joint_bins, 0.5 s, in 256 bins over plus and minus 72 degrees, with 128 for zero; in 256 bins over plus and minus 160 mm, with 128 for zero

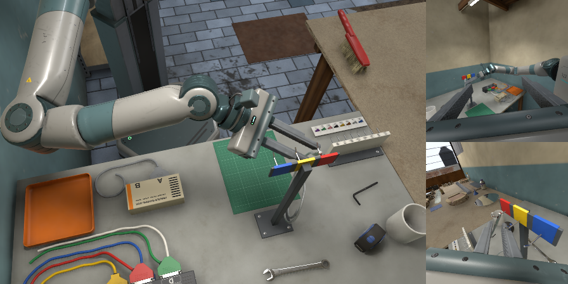R joints 51 60 -46 113 -133 45 52, 747 -310 290, 85 34 -41, 21 -92 -33, 24. L joints 40 33 8 132 -65 77 -1, 433 142 494, 9 -99 -7, -99 -10 13, 128. Torso joints 776. Camera 763 -704 873, -28 44 -85, 82 58 2

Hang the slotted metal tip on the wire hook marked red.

124 133 130 135 126 128 132 55 128 128 128 128 128 128 128 255 128
